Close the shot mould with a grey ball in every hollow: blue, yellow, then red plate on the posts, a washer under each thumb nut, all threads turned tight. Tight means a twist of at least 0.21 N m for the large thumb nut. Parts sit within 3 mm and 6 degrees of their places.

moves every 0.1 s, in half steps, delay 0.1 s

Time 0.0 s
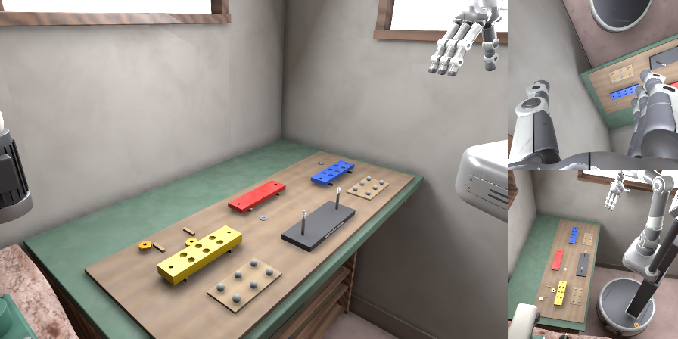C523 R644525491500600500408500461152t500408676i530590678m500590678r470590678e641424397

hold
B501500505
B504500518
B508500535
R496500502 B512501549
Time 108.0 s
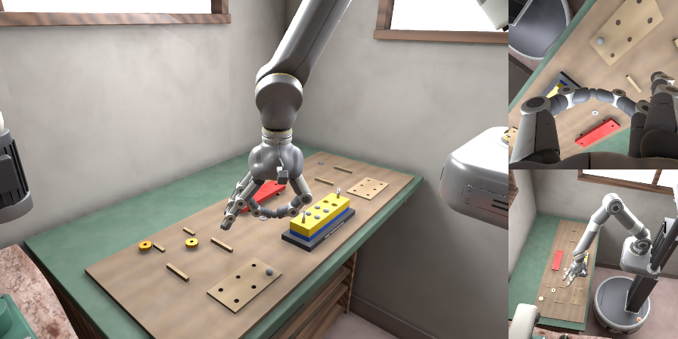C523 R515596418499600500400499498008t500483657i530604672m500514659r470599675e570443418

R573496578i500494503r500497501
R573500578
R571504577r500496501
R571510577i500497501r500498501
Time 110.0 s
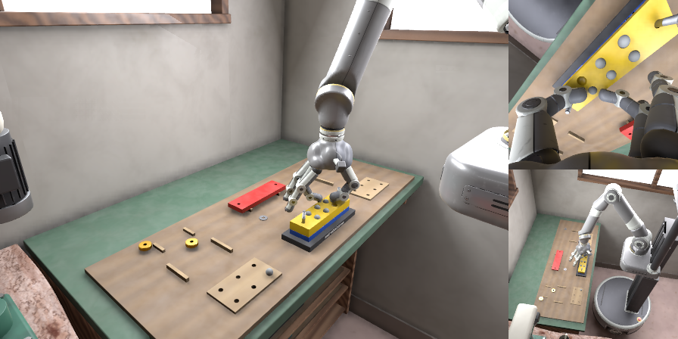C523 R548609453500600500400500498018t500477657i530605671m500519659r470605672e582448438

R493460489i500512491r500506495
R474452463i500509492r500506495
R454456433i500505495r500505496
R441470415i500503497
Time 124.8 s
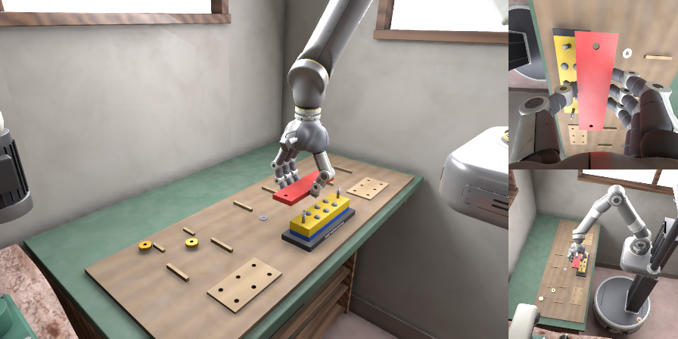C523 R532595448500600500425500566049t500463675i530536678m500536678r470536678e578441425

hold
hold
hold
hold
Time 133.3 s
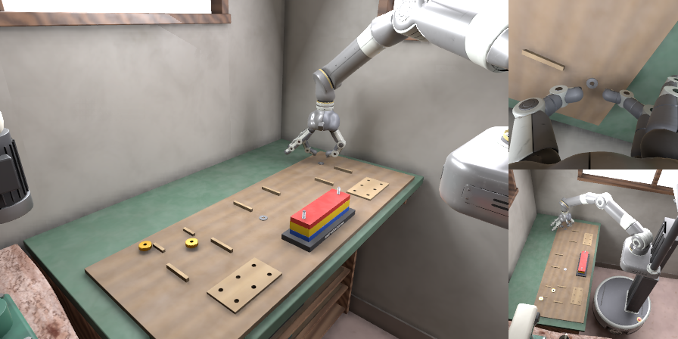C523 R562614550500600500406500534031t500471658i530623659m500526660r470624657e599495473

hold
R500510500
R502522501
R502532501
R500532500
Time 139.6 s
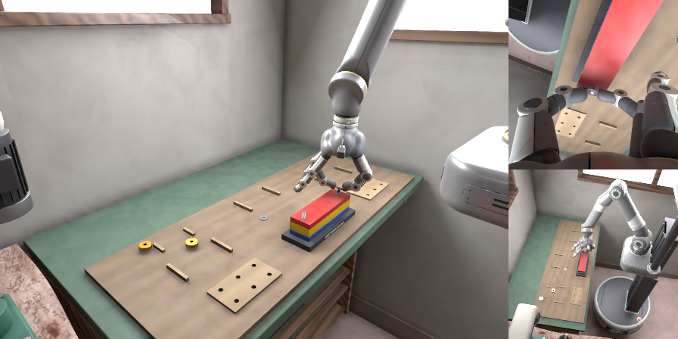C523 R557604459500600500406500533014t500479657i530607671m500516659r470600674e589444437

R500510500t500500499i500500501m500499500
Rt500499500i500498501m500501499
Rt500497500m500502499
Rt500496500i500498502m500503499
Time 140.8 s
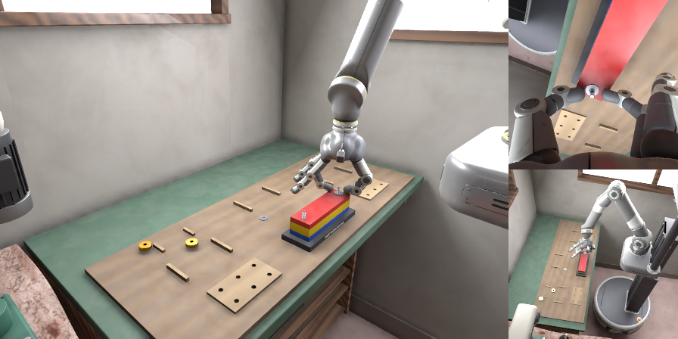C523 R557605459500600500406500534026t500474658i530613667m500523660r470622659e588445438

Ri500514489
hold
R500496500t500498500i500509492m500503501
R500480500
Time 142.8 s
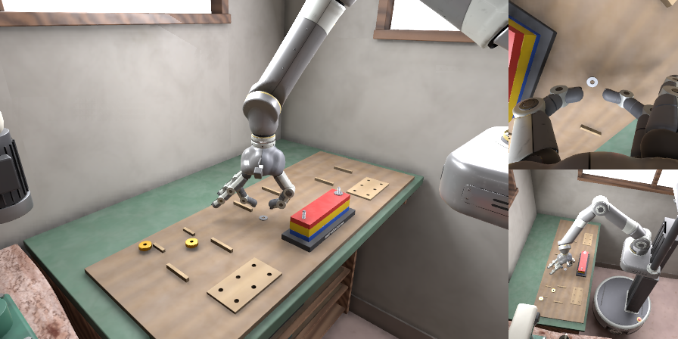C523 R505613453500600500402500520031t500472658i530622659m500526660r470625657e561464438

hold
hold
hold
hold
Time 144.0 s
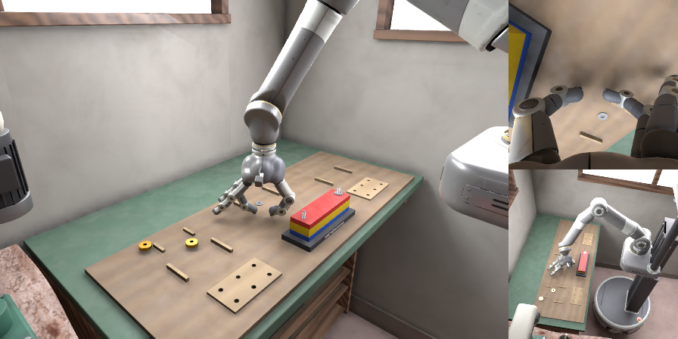C523 R506619453500600500402500520031t500472658i530622659m500526660r470625657e559467439

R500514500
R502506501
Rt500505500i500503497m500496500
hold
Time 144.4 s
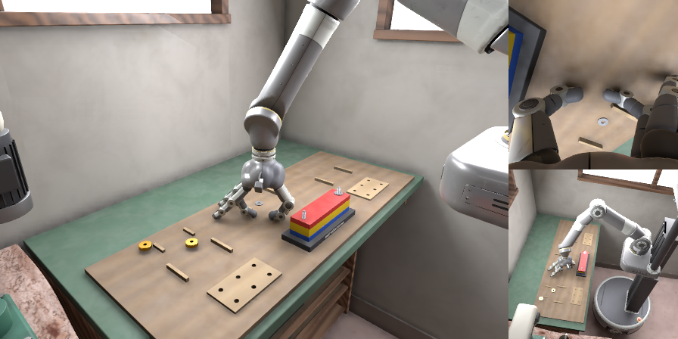C523 R506622453500600500402500520030t500472658i530622659m500525660r470625657e557470439

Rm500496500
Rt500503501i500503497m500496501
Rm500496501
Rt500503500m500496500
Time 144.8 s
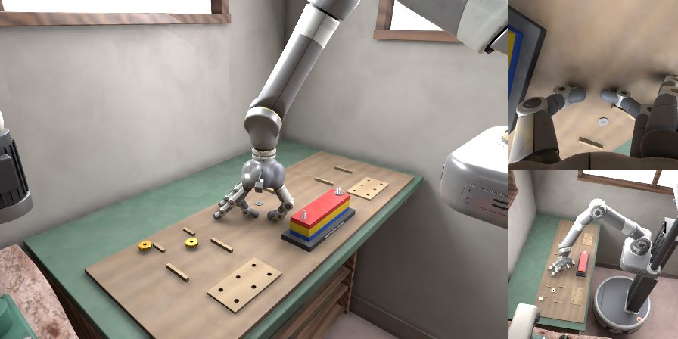C523 R506622453500600500402500520021t500476658i530621660m500521660r470625657e557470439

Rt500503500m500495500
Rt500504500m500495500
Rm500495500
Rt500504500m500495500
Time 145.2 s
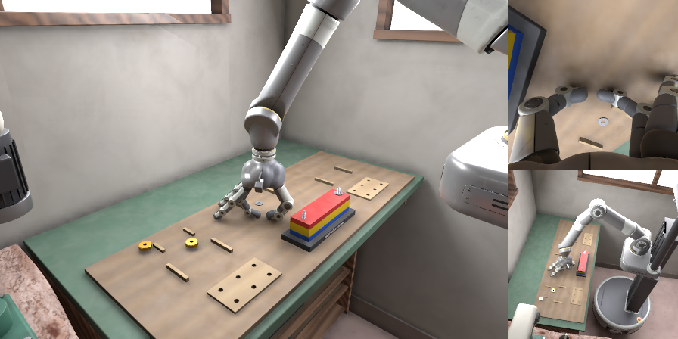C523 R506622453500600500402500520013t500479658i530621660m500515660r470625657e557469439

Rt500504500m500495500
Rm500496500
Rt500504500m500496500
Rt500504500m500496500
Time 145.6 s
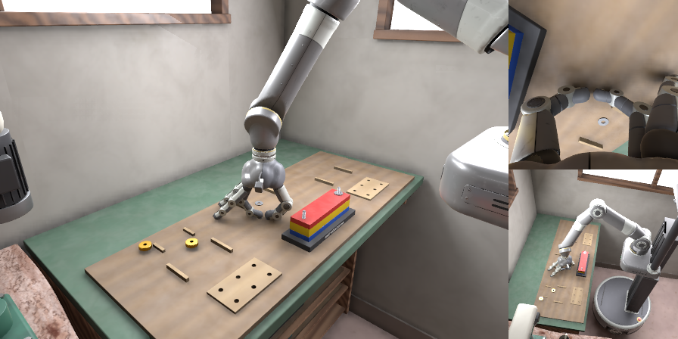C523 R506622453499600500402500520003t500483657i530621660m500509660r470625657e557469439

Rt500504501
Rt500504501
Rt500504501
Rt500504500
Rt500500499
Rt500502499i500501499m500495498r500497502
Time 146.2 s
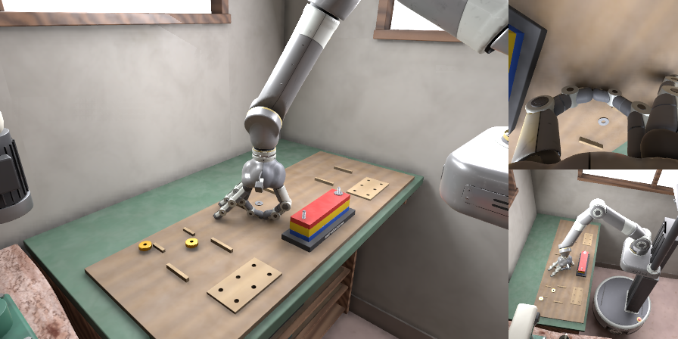C523 R506622453500600500402500520000t500488658i530621660m500508660r470624657e558469439

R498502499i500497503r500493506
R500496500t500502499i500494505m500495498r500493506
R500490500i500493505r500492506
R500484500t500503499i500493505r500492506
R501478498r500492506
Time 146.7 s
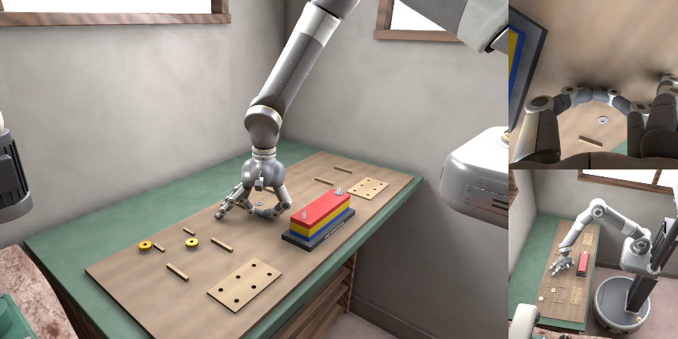C523 R505620453499600500402499520000t500487658i530614666m500507660r470615665e558469439

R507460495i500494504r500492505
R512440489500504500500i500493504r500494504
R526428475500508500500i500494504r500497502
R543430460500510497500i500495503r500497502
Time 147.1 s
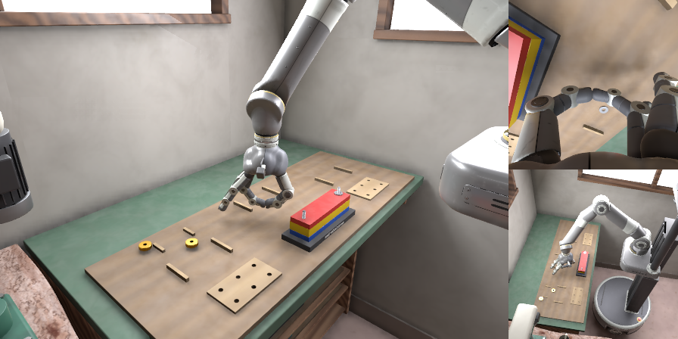C523 R507610451499600500402499522000t500488658i530607670m500507660r470607671e562462436

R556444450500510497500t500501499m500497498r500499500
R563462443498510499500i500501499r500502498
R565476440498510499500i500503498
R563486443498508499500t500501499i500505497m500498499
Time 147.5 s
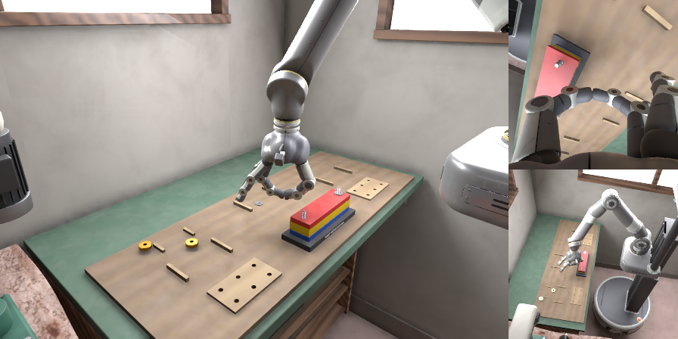C523 R520599440499600500404499529000t500487658i530605671m500507660r470606670e570447427

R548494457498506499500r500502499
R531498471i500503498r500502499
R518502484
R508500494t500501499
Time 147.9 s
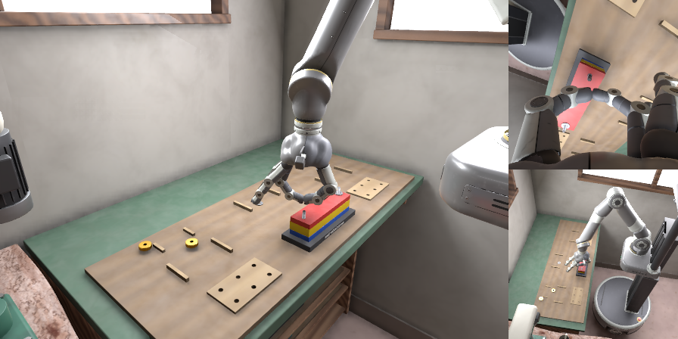C523 R530598431500600500406500533000t500487658i530609669m500507660r470610668e574441421

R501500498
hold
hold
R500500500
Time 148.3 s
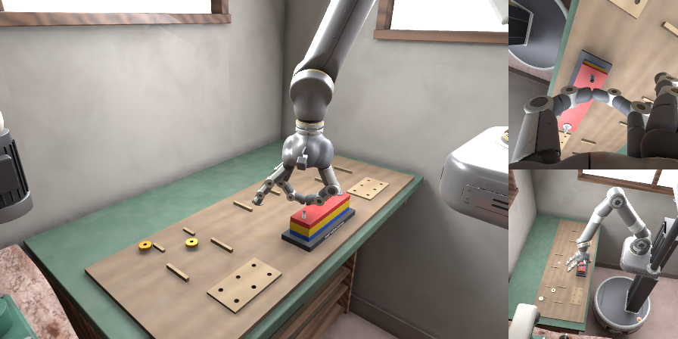C523 R530598431500600500406500533000t500487658i530610668m500507660r470610668e575441421

hold
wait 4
R489500517500502500500t500501499
R477500538500504500500t500497500i500504497m500503500r500504497
R461500563500508500500t500490500i500510493m500512500r500510493
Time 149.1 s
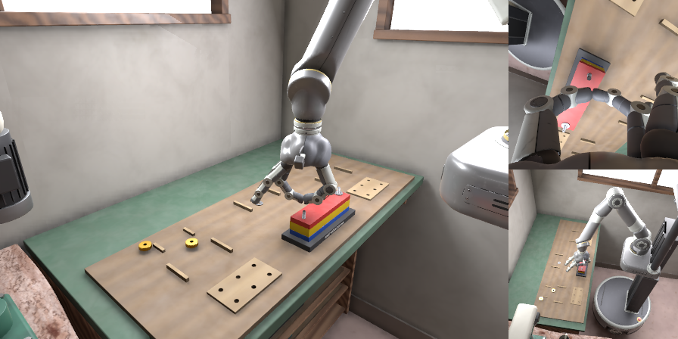C523 R528598433500600500406500534000t500487658i530610668m500507660r470610668e574441421

R448502582500514500500t500485502i500513490m500519500r500513490e492532545
R443504591500516500500t500487500i500511491m500517500r500511491
R443508591500518500500t500492500r500506495
R443514591502518501500m500504500
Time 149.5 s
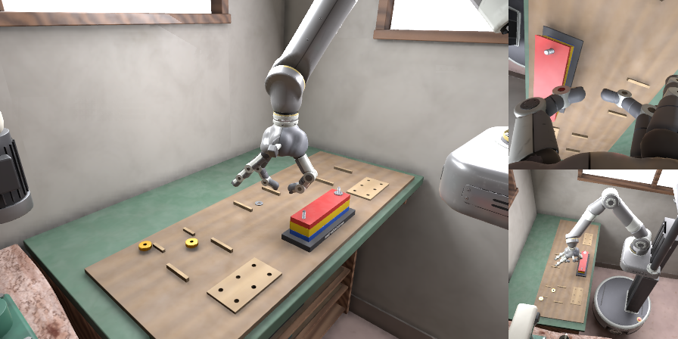C523 R517598451500600499410501543028t500473658i530623658m500525660r470623658e572448430

R446524588502518501500
R451538579502516501500m500499500
R458550567502514501500
R474552541502508501500
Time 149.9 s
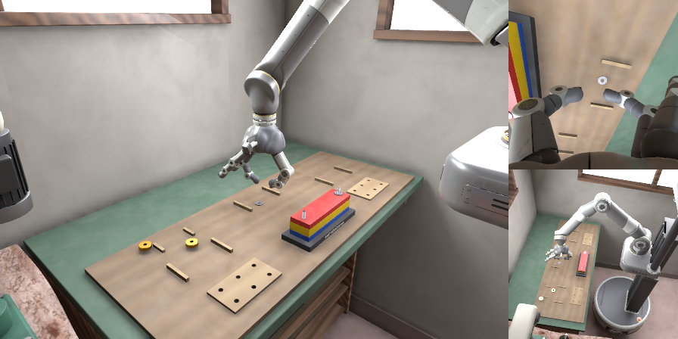C523 R506605469501600499416501555032t500471658i530625657m500526660r470625657e566461439

R488544518502504501500
R496528505
R497514500
R501508498
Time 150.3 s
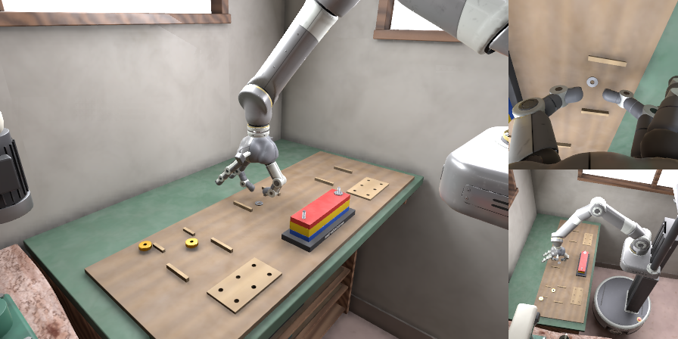C523 R503613474501600499418501558031t500471658i530625657m500526660r470625657e561470443

R501504498502500501500
hold
hold
hold
R502510501
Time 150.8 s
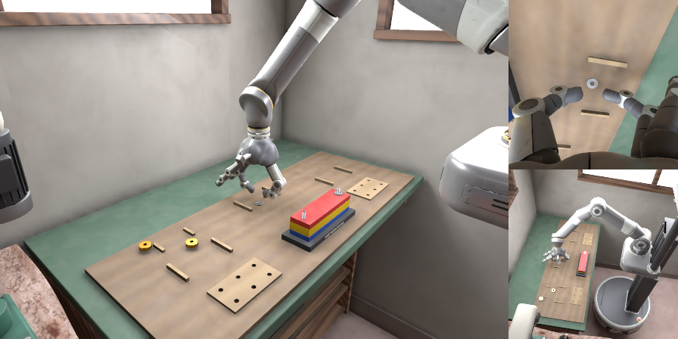C523 R503614473500600500418500558031t500471658i530625657m500526660r470625657e561471443

R502522501
R499530502
R499532502
R501526498
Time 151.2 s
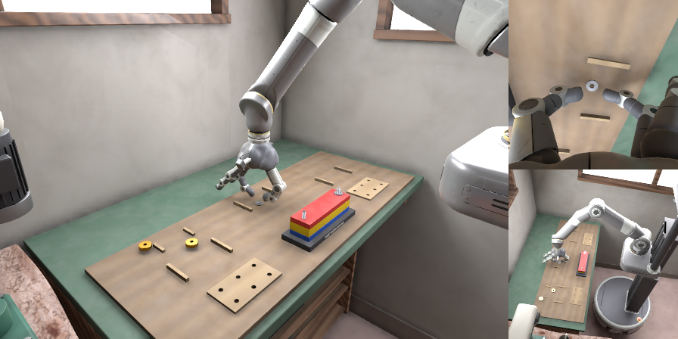C523 R503619474500600500418500558031t500471658i530625657m500526660r470625657e559475444

R500516500
hold
Rt500501500
Rt500504500m500496500
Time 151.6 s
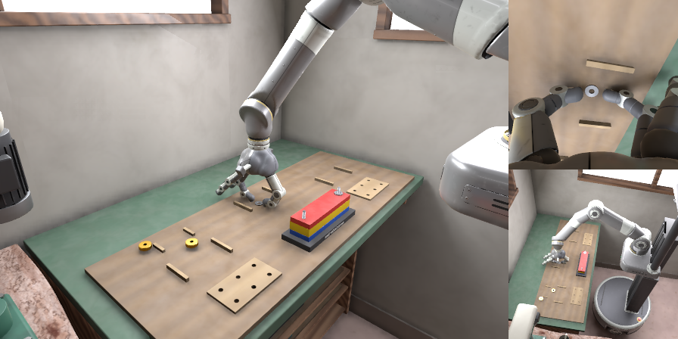C523 R503622474500600500418500558031t500471658i530625657m500526660r470625657e558476445

Rt500505500
Rm500496500
Rt500504500m500496500
R500502500m500496500
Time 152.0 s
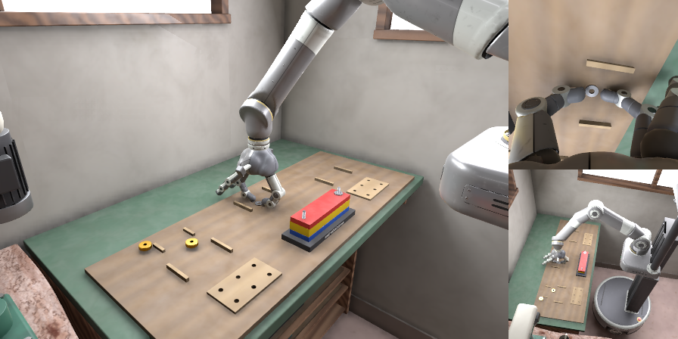C523 R503622474500600500418500558023t500475657i530625657m500522660r470625657e558476445

Rt500503500m500496500
Rt500503500m500496500
Rt500503501m500496501
Rt500504501m500496501
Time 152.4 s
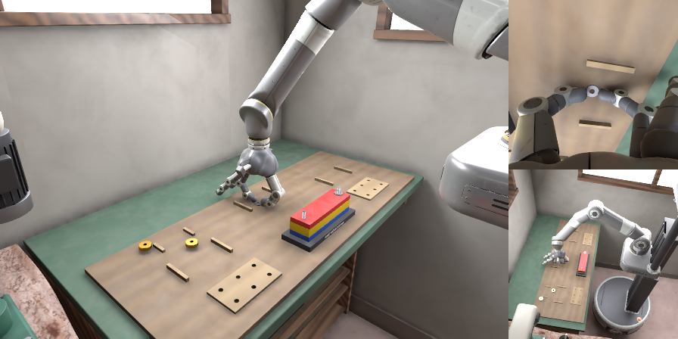C523 R503622474500600500418500558015t500478658i530625657m500517660r470625657e558476445

Rt500499500m500499500
Rt500501499i500497503m500497498r500498502
Rt500502498i500493506m500496497r500494505
Rt500504499i500493506m500495498r500491507
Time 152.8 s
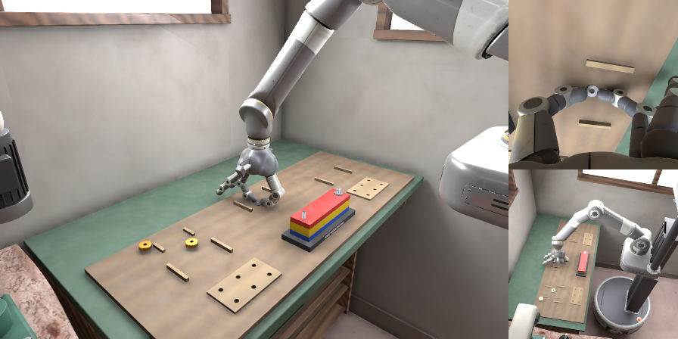C523 R503622474500600500418500558015t500478658i530622659m500516660r470623659e558476445

R501496498i500492506r500492507
R500490500i500492506r500492506
R500482500i500492506r500492506
R503472497t500503498i500492505
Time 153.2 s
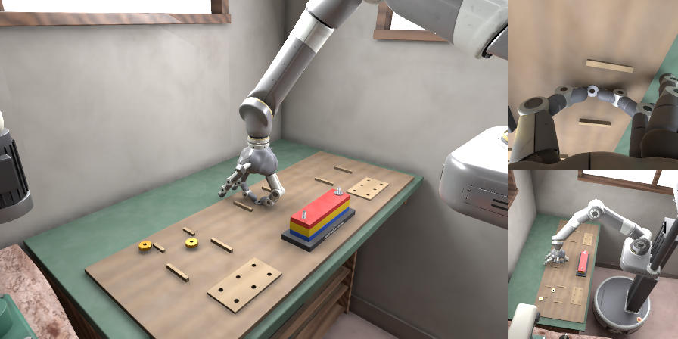C523 R503620474500600500418500558014t500479658i530614666m500516660r470613666e559475444

R508450491i500492505r500495503
R515428479
R527424458i500493504r500497502
R541436438r500496502
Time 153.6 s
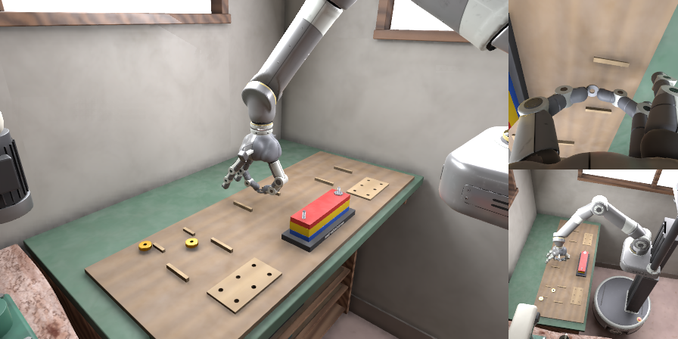C523 R506606469499600500418499558014t500479658i530604672m500516660r470607670e564462439

R548454426
R553468417e532442461
R556480414r500497501
R556488414
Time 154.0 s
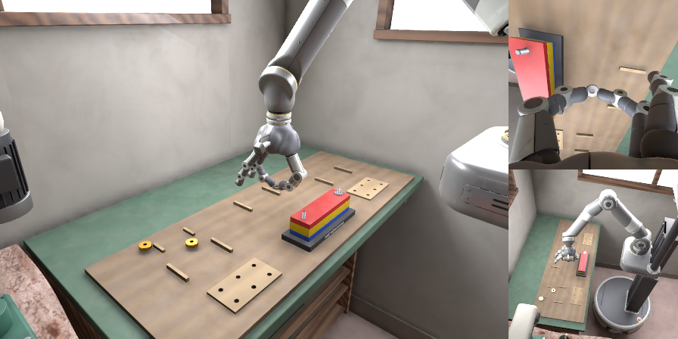C523 R518598451499600501418499558014t500479658i530601674m500516660r470603673e571448429

R556496414
R552500418
R541500438
R529500459
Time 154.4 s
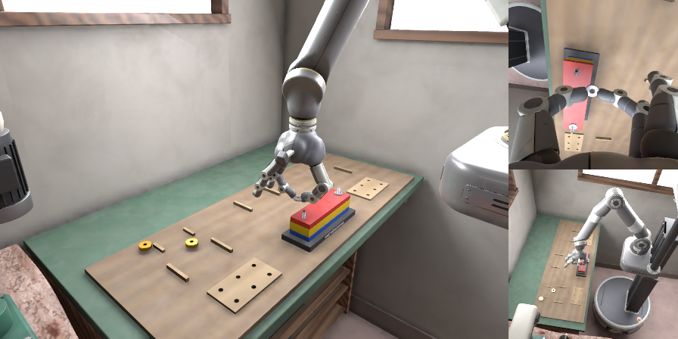C523 R529597434499600501418499558014t500479658i530601674m500516660r470601673e573441420

R515500476
R507500488
hold
hold
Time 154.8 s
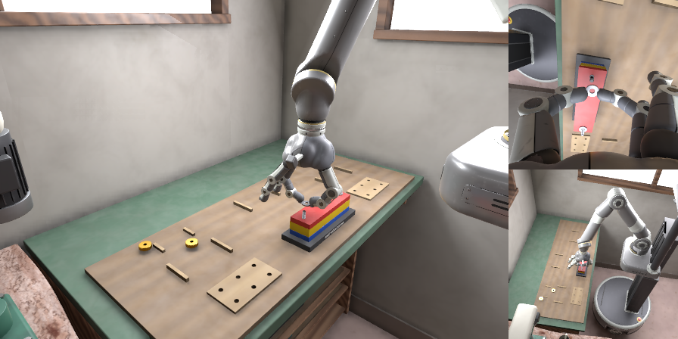C523 R531597430500600500418500558014t500479658i530601674m500516660r470601673e574440418

hold
hold
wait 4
R496502492
R491506485
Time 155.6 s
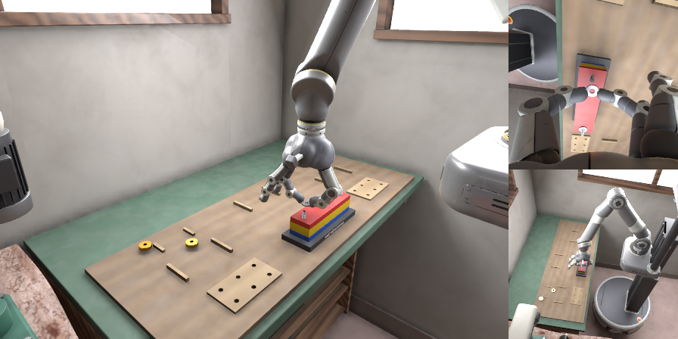C523 R531598430500600500418500558014t500479658i530601674m500516660r470601673e573440418

R493512486
R495516493
R498516499
R500516500
